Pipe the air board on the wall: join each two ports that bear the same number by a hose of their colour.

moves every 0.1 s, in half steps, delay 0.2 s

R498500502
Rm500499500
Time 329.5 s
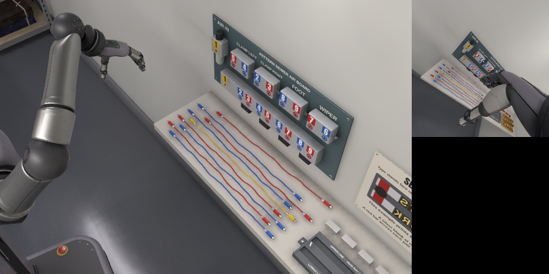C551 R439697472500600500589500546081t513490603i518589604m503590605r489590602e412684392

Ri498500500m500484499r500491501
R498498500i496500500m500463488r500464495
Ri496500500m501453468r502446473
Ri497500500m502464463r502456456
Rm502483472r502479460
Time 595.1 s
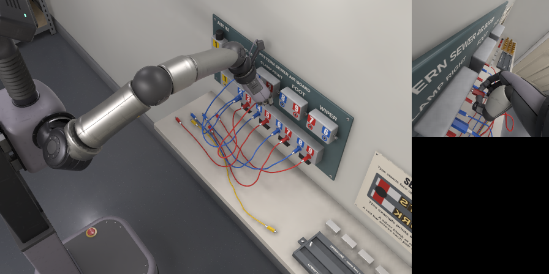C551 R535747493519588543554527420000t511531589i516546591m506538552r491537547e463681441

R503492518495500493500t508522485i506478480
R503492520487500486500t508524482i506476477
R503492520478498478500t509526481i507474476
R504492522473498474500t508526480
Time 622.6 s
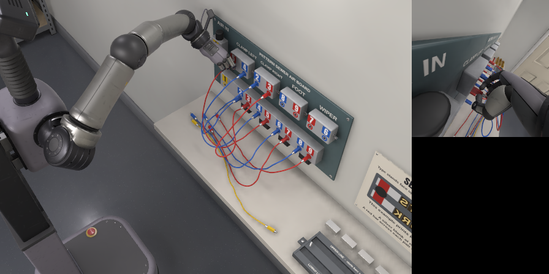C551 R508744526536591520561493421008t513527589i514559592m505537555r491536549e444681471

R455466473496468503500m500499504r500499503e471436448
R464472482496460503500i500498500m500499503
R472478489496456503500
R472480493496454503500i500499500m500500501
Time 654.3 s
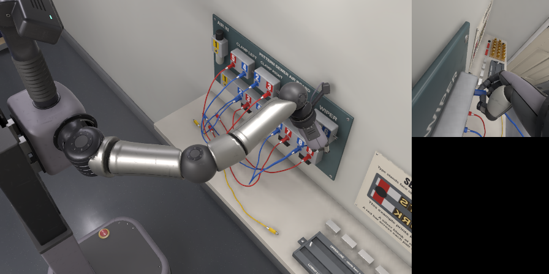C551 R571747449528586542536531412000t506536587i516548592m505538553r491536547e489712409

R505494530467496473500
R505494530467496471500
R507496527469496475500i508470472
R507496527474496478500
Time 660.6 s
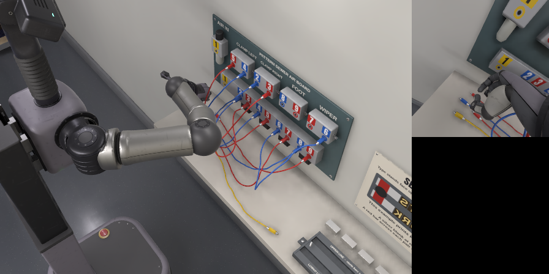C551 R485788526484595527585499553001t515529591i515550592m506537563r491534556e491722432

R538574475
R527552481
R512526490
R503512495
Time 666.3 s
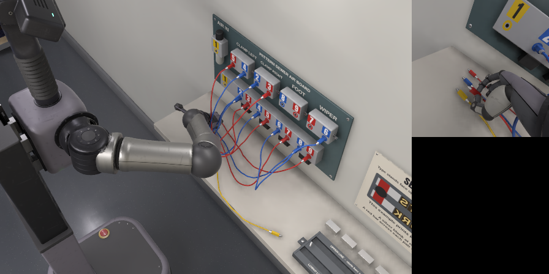C551 R492806515482595525582500557000t514529590i518546592m506537554r491536548e491730423

R488498492
R475498482500502500500
R453496462500510502500
R435494442501518504500e494516454
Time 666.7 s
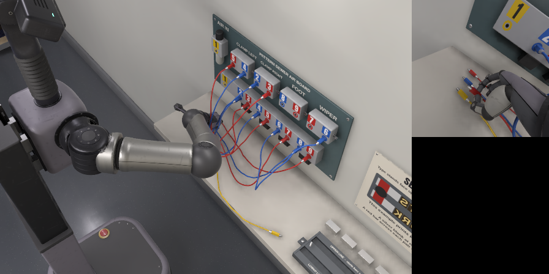C551 R491805514482595525582500557001t514529590i518546592m506538553r491537547e491730423

R425492422501528508500e490520441
R427492407500534510500e486520433
R441492395500538510500t503514493i501487491m500500499
R458494388500538510500t503516491i501485489
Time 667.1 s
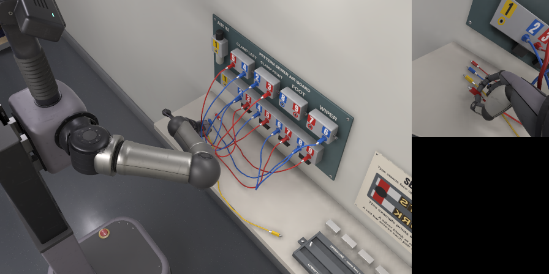C551 R481805504482594528588502548001t514529590i518546592m506538553r491537547e490732416

R483496381502540510500t503518489i502483487
R507498379502540510500t503520487i504481485
R531500379500542510500t503521487
R548498382500542512500t503518490i504483488
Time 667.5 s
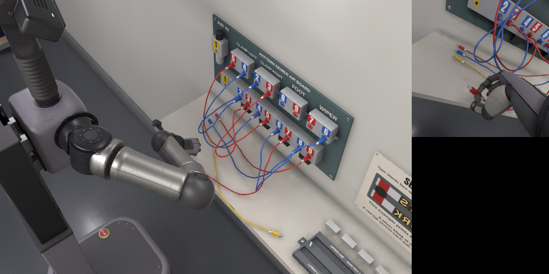C551 R475804485484593533596507526000t514529590i516546592m506538553r491537547e486733402

R559494384500542512500t502513493i503487492r500500499
R565490385500542512500t502511494i503488493
R570486388500542510500
R574480389500544510500
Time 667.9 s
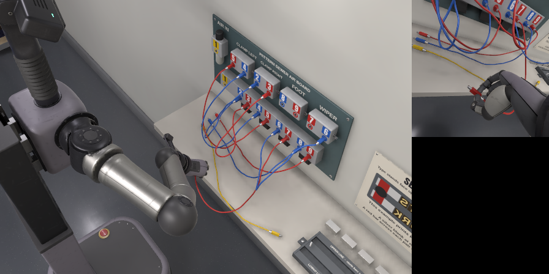C551 R484803462486592537599515499000t514529591i515547593m506538553r491537547e473727378

R577468397502544510500e424474436
R579456405502544510500
R575436420500544510500
R572418437500542510500
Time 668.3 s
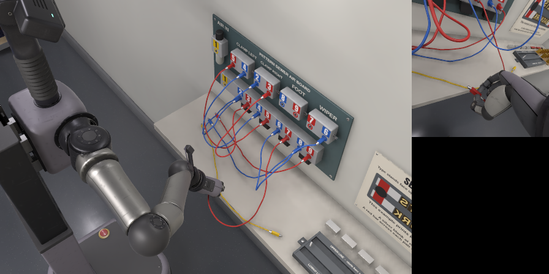C551 R496800446490591541595521477000t514529591i515547593m506538553r491537546e462724368

R571402453500542512500
R569394465502542512500
R570390480502542512500
R570390492500542510500
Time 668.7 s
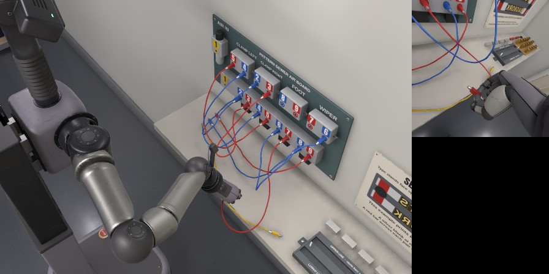C551 R508786435495590543585527454000t514529591i515547593m506538553r491537546e454721363

R572392508500540510500
R578398519500536510500
R582406530501528508500
R586414540501520504500t501514493i503486490
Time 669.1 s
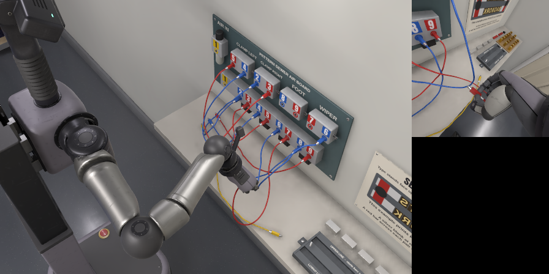C551 R521767433500590544569532435000t514529590i515547593m506538553r491537546e459721366

R588426551500512502500t502516491i504484488
R592436561t502518489i504482486
R593452569t503520488i505480484
R592464571t503522486i505479482e566486600
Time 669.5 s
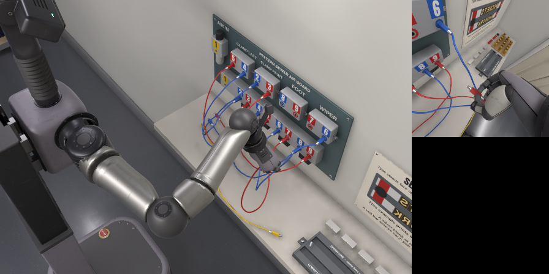C551 R536753439502589545560535428000t514529590i515547593m506538553r491537546e472719377

R576476562t504522485i506478481
R553486546
R529494525
Rt504523484
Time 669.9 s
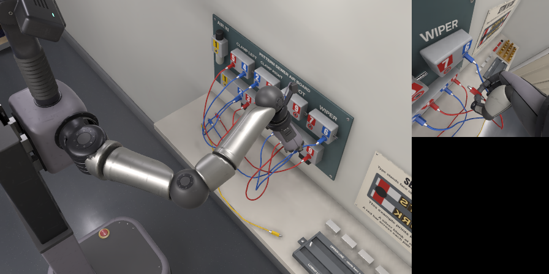C551 R552747452501589545560535428000t514530590i515547593m506538553r491537546e485716396

Rt503520488i505480485
R498498500t503516491i504484489m500501499
Rt502512494i503487492
hold
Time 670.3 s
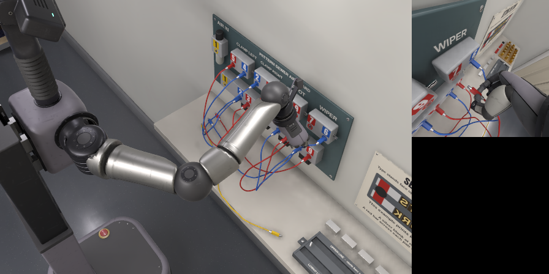C551 R554747453502589545560535428000t514530591i515547593m506538552r491537546e486716397

hold
hold
hold
hold
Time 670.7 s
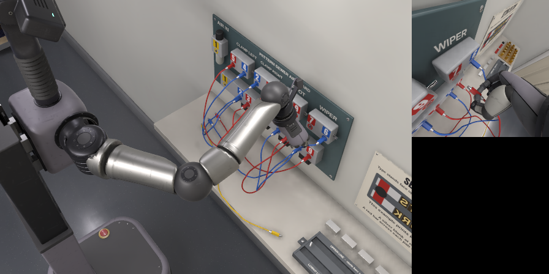C551 R554747453502589545560535428001t514529591i515547593m506539552r491537546e486716397

hold
hold
hold
Rm500499501
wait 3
R498498502
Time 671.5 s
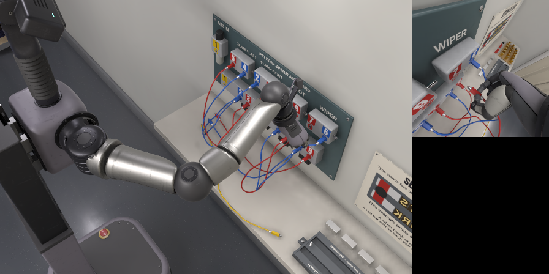C551 R554747453502589545560535428000t514529591i515547593m506538552r491537546e486716397

R506498509
R515496516500502498500
R525496524500504498500
R529496527497506496500
R525496526493504493500
R518496521486502488500
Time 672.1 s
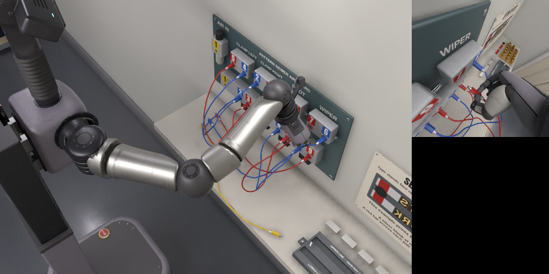C551 R556747455503589545559534427000t514529591i515547593m506538552r491537546e487715400

R511496514476500480500
R504496511471500475500
R502496512466500469500t503515492i504485490
R502498512466500469500t503517490i504483487
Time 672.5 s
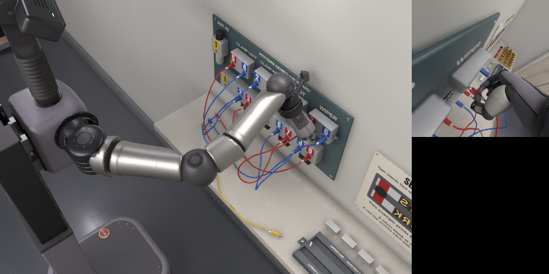C551 R560747458510593536560523423000t514530591i515547593m506538552r491537546e489714407

R504498511471500473500t504519488i505481485
R502498512480500477500t505521487i505479483
R502498510487500486500t506523485i506477481
Rt506524484i506477480
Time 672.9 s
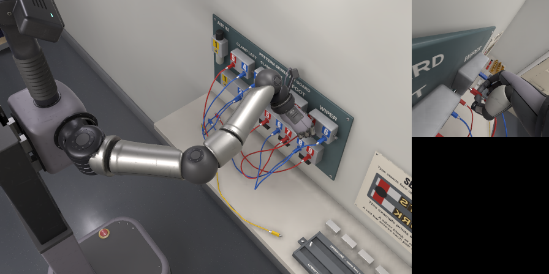C551 R561746458525595520562501421000t513530591i515547593m506538552r491537546e489714408

Rt506523484
Ri506476479
hold
hold
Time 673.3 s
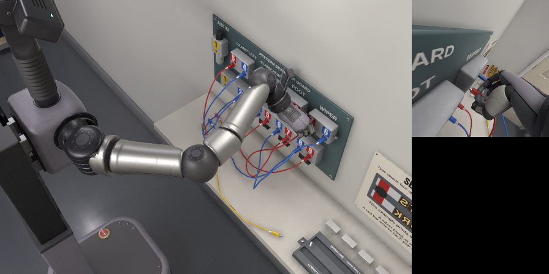C551 R561746458530594515561493421000t513530591i515547594m506538552r491537546e489714409

hold
hold
R506498511508498501500t507526480i507474475
R508498513519498503500t507528477i508473471
R509496515530498509500i508472470
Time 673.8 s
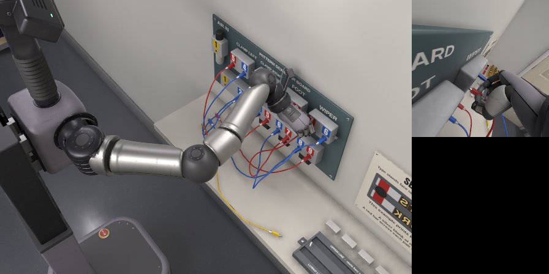C551 R561746458530594515561493421000t513530591i515547594m506538552r491537546e489714409

R509496515535500516500
R509494517538500522500t509527477
R509494517539500524500
R509494517534498522500
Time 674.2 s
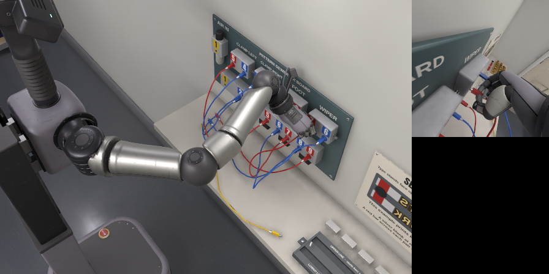C551 R561746459526593527561506421000t511532590i515549594m506538552r491537546e489714407

R509494517527498517500t509526478i509470468
R509494519513498504500t509526477i509470470
R508494523498500490500
R506494523484500478500e504506510
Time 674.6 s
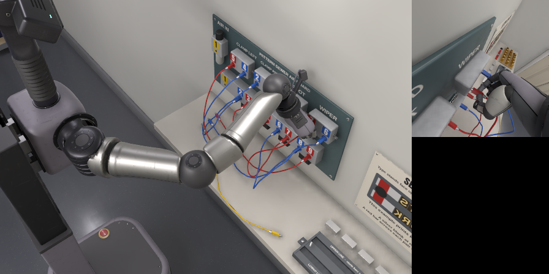C551 R561746459514588545559529424000t511534590i515550594m506538552r491537546e488714406

R505494526475498474500
R505496526470498471500
R505498526468498471500
R505498526471498473500
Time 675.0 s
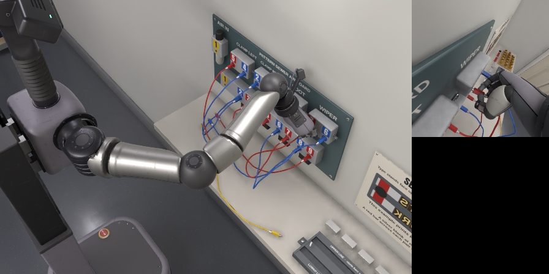C551 R561746460521590539560520422000t509536589i514552594m506538552r491537546e489715406

R505498526476496478500
R506498523485496486500
R506498521493496493500
R505496519t510523479i509467469
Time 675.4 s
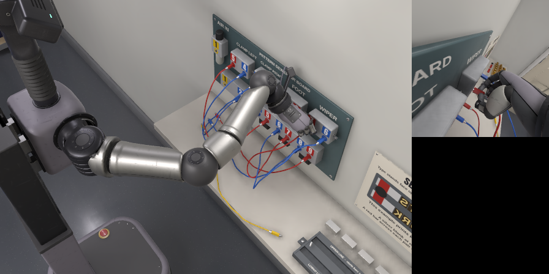C551 R562746460534591523560497420000t509536589i514552594m506538552r491537546e489715408

hold
hold
hold
hold
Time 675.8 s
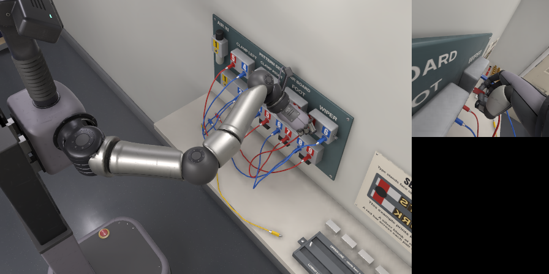C551 R562746460537591520560493421000t509536589i514553594m506538552r491537546e489715409

R505498519507496503500
R507498519516496509500
R507498517525496518500
R507496517530496523500
R507496517533496525500
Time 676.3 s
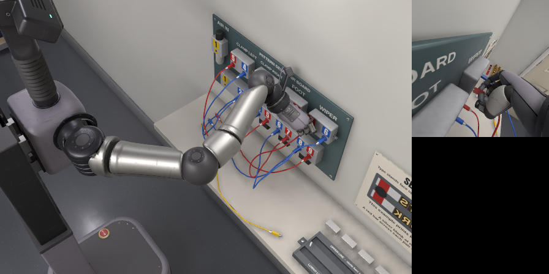C551 R562746460535591523560497420000t509536589i514553594m506538552r491537546e489715408

R509496515535496524500
R509496515532496523500
R507496515526496520500
R507496517516496511500
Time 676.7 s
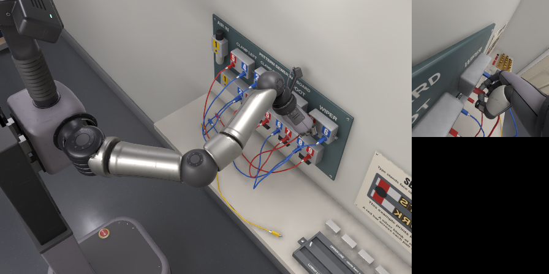C551 R562746461522589539559519422000t509536589i514553594m506538553r491537546e489715407

R505496517509496505500
R505496517
hold
hold
